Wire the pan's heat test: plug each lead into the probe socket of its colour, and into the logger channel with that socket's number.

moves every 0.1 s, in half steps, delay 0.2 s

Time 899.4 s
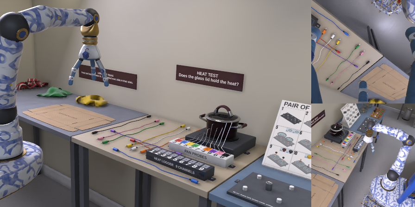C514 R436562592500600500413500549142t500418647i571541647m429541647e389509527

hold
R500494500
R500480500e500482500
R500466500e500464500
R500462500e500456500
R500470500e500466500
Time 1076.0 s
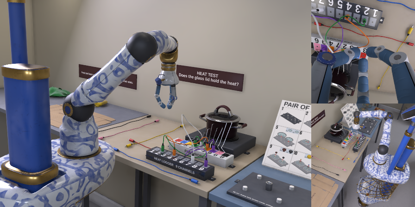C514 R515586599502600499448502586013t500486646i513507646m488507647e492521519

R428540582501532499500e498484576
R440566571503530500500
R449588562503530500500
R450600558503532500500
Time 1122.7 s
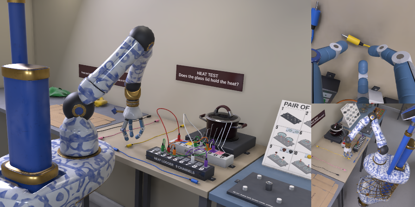C514 R479633628503600503566496575039t500456647i516509646m483510646e489517566

hold
hold
R501512501500498500500
R500526503
R497534503500496500500
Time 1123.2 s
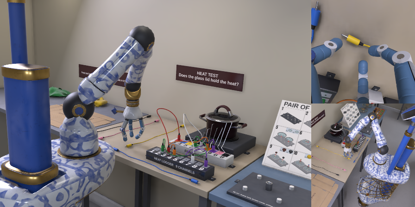C514 R479633629503600503566496575041t500453647i517509646m483510646e489517566

R497534500
R497526500
R500516500
hold
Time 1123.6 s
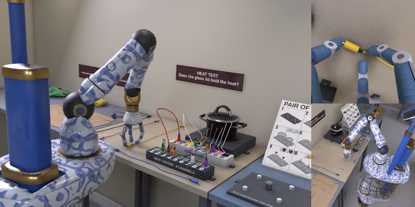C514 R478641629502600502565497576041t500453647i517509646m483510646e491521571

Rt500501499
hold
Rt500502499
Rt500502500
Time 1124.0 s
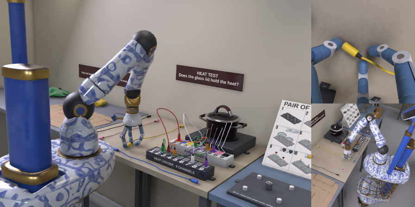C514 R479641629502600502565497576041t500453646i517509646m483510646e491521571

Rt500499501i491495500m508495500
Rt500500502i490495500m510494500
Rm509495500
Rt500500502
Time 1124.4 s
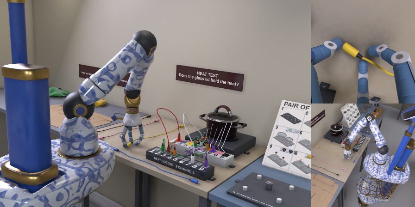C514 R479641629502600502564497576034t500453647i512507647m488507647e491521571

Rt500500501
Rt500500499
Rt500500498
Rt500500497
Rt500500497
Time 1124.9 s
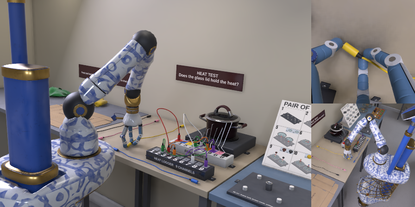C514 R479641629502600502565497576027t500453647i507505647m492504647e491521571

hold
Rt500501500
Rt500500502
hold
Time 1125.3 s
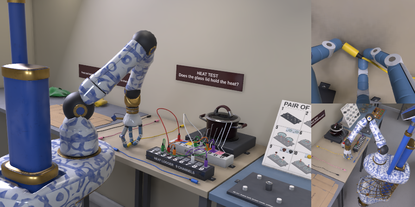C514 R479641629502600502564496576027t500453644i507505647m492504647e491521571

Rt500500502
R500500500499500501500t500501502
R503498503486500511500t500501502
R506496506471500525500t500501502e549560511
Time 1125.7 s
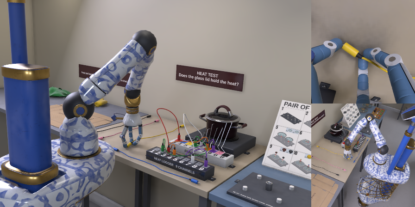C514 R479641629502600502565497576027t500454647i507505647m492504647e491521571

R507494507458500537500t500500501e557586526
R506490506449500542500t500499499e547598547
R504490507446500545500e532606563
R504494507446500545500e516608573
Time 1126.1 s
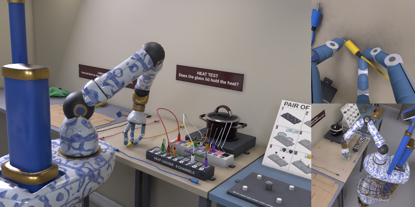C514 R479640629479594475561533572026t500454648i507504647m492504647e501537577

R503496506452500540500e504602571
R501498504461500531500
R501500501477498519500m501499500
R500500500490498507500
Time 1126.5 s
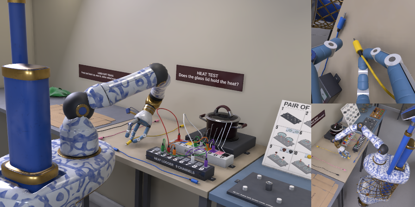C514 R479638630454571446546571554027t500453647i507504647m492504647e503557590

Rm501500500
hold
Rm501500499
R501500499
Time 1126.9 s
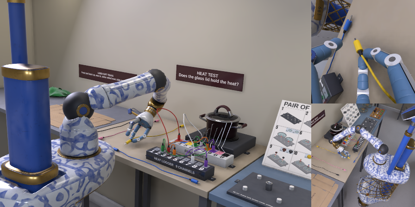C514 R479638630452567443543574551027t500453647i507504647m493504647e503560592

Rm501499499
hold
hold
hold
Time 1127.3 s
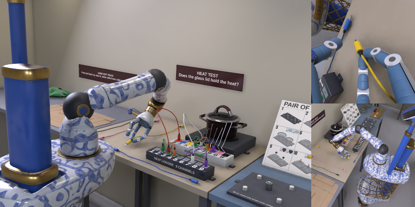C514 R479638629452567443543574551027t500453647i507504647m493504646e503560592

hold
hold
Rt500515500
Rt500518503
Rt500518503
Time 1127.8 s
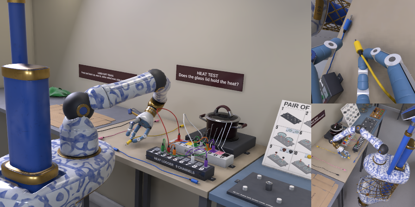C514 R479638629452567443543574551027t500453647i507504647m493504646e503560592

Rt500519500
Rt500521497
hold
hold
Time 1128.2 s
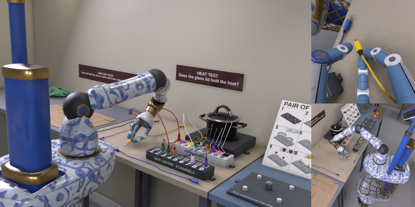C514 R479638629452567443543574551011t500477649i507504647m493504646e503560592

Rt500505499
Rt500506498i500498499m501500500
Rt500508497i499497499
Rt500509496i499496499m501499500
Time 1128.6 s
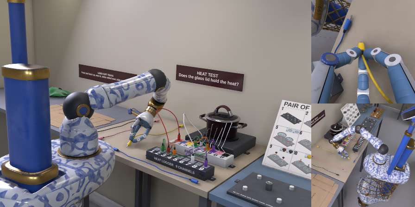C514 R479638629452567443543574551003t500488648i507505647m493504646e503560592

Rt500509496i498494499m501497500
Ri497493499m501495500
hold
R500498500
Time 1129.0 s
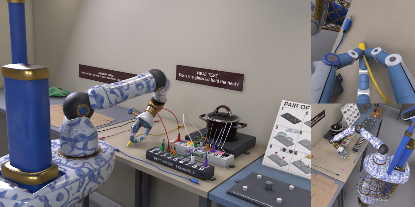C514 R479638629452567443543574551003t500491647i508505647m492506647e503560592

R500490500
R501478499501502499500
R502462493504502496500
R505448479506502492500t500493503i498504499m502502498
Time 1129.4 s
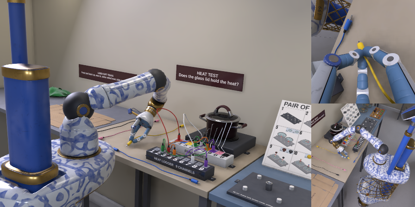C514 R479636629452567443543574551000t500495645i509501648m490503649e503558591

R512438458509502486500t500494502
R522432436513504482500m502501498e505406412
R528428416516506479500
R531428405518506478500i499500499
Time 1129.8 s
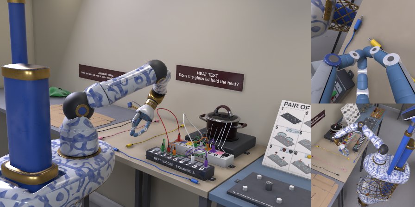C514 R481625623457574448550567555002t500491646i508504648m492504647e503542579

R531428399518506478500
R531428399518506478500e434396375
R534430399518506478500e416408379
R539440405519506479500
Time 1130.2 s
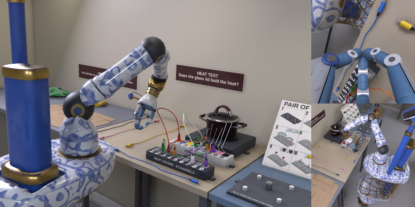C514 R487612607467585459561552560002t500490646i507504647m492504647e498523559

R553462419519508479500
R570488437519508479500
R588516453519506479500e481496454
R601536465519506479500e512514458
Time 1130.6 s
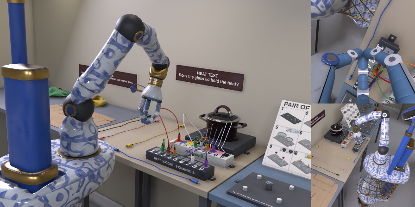C514 R496601587480595474571532563002t500490646i507504647m492504647e478506536

R606546469520508478500e525522462
R600548474520508478500e524524464
R584546478520508478500e521522467
R563544485519506479500e514518471
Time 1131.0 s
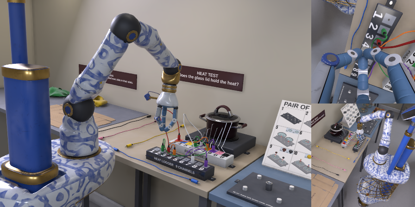C514 R517607579493599489578512562002t500490646i507504647m492504647e478508527

R536542491516506482500
R516536496515504486500
R504526499510504490500
R500516500507502493500
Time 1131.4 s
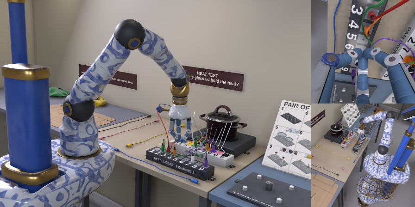C514 R531617576508600503581492558002t500490646i507504647m492504647e481512520

R499508501
hold
hold
R500490500
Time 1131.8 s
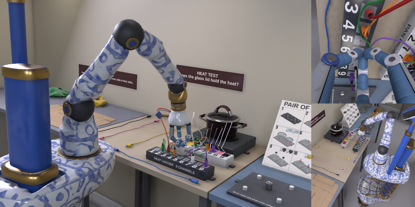C514 R532620576512599508582486556002t500490646i507504647m492504647e481511520

R500478500
R499460501
R497444503
R491424508499498501500e462480498
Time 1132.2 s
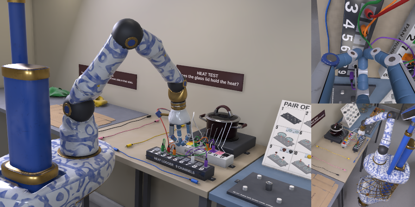C514 R532618576512599508582486556002t500490646i507504647m492504647e479511520

R487408515499496501500e458478499
R480402522497494503500e456476506
R472406532497494503500e457476513
R458424546497492503500
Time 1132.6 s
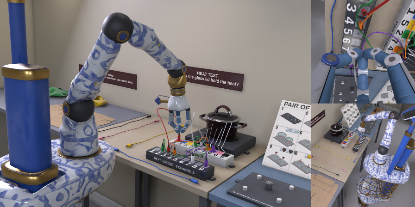C514 R529600578512599507580486558002t500490646i507504647m492504647e469505520

R442448561498492504500
R427474574498492504500
R419492583498494504500
R417502587500494503500
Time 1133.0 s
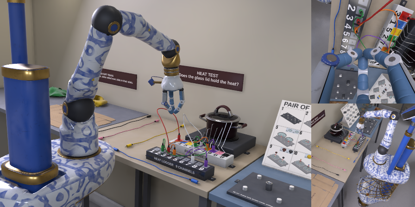C514 R519586588509599506577489562002t500490646i507504647m492504647e462500526

R418508585500492503500
R424526577498492504500e503494550
R433548569498492504500e517500550
R443572559500492503500e538510549
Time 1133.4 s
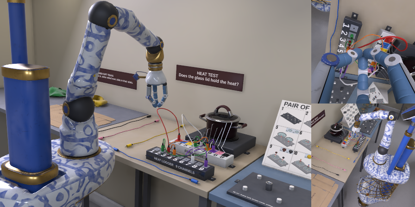C514 R504586604508600505575491566002t500490646i507504647m492504647e459498535

R449590551500492503500e558520550
R453598547500494503500e569530556
R456602547500494503500e569536564
R456600544500492503500e562542571
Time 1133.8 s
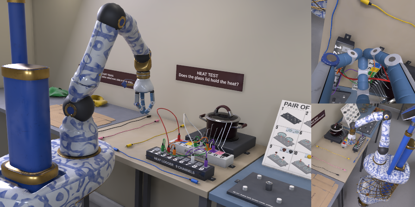C514 R491600617506600504571493570002t500490646i507504647m492504647e466499546

R459596541500492503500e553544574
R468584530500492503500e542540565
R480570519500492503500e531536550
R491546508e520524530
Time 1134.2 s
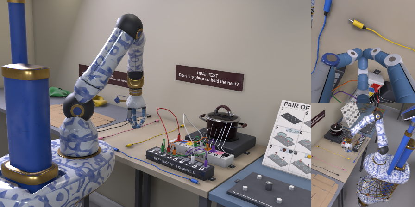C514 R481621626503600503568496573002t500490646i507504647m492504647e479508560

R497526503500496500500
R499512499
hold
hold
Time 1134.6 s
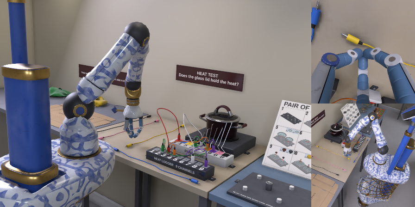C514 R479632629502600502565497576002t500490646i507504647m492504647e484514568

hold
Rt500483500i509505500m491505500
Rt500482500
Rt500481500m492505500
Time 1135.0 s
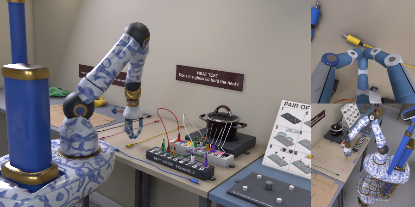C514 R479633629502600502564497577005t500488647i508505647m492505647e484514569

Rt500476500
Rt500480500i502501500
hold
hold
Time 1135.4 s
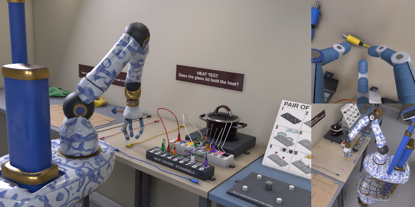C514 R479633629502600502564497577036t500459647i516509647m484509647e484514569

Rt500498500
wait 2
R499512501
R499526501
R499534501
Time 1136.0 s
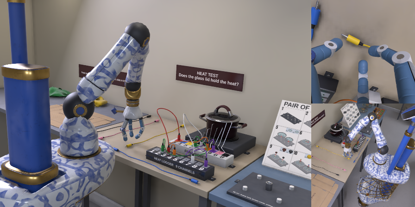C514 R479633629502600502564497577040t500453647i516510647m484509647e485514569

R497532500500498500500
R497524500
R500516500
hold
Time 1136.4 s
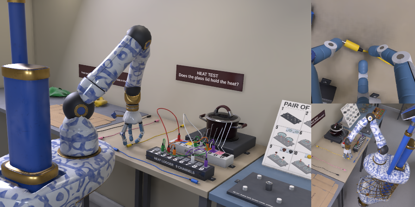C514 R478639629502600502564497577040t500453647i516510647m484509647e486517573

R500502500
hold
hold
hold
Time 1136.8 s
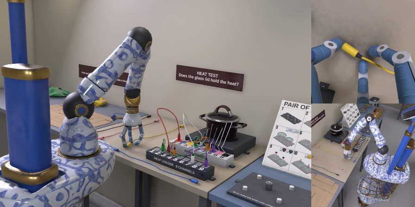C514 R478641629502600502564497577041t500453647i516510647m484509647e487518574

Ri492495500m508495500
Rt500501500i491494500m510495500
Rm509495500
hold
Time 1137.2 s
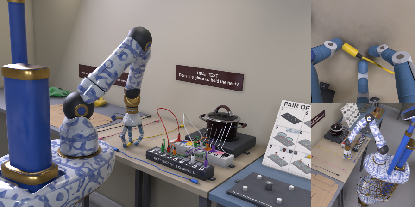C514 R478641629502600502564497577039t500453647i515509647m484509647e487518574

hold
Ri499500500
hold
Rt500500499
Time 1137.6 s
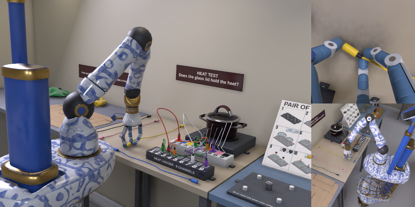C514 R478641629502600502564497577027t500454647i508504647m493504647e487518574

hold
hold
R503498503486500511500t500500501
R506494506470500526500e556560507
R508492509457500536500e566586523
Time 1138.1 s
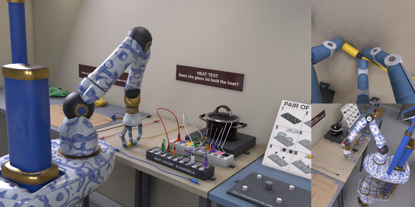C514 R478641629500600499564501577027t500453646i508504647m493504647e488520574

R507492507449500542500
R504492507446500545500
R504494507446500545500
R503496506451500538500
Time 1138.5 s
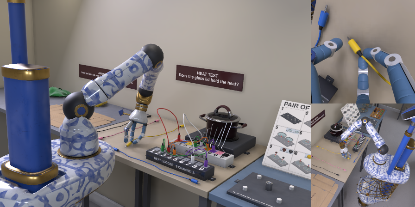C514 R479639630471589465557545569027t500453647i508504647m493504647e500539582

R501498504459500533500
R501498501475500518500
R500500500490498507500
hold
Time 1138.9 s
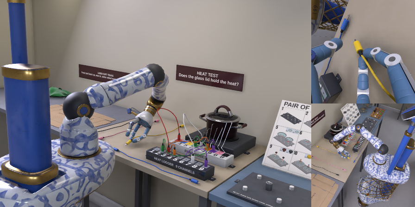C514 R479638630452567444543574552027t500453647i508504647m493504647e500557594

hold
hold
hold
hold
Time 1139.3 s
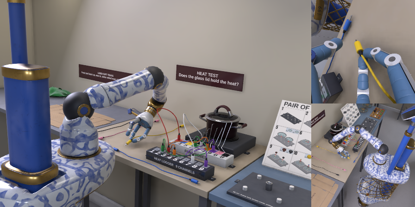C514 R479638630452566442542575551027t500453647i508504647m493504647e500557594

hold
hold
Rt500515500
Rt500518504
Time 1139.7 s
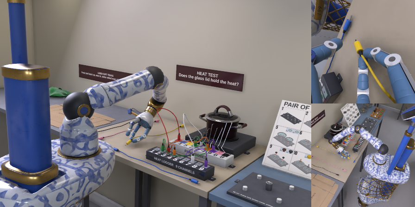C514 R479638630453567442542575551027t500453647i508504647m493504647e500557594

Rt500518503
Rt500520501
Rt500521497
hold
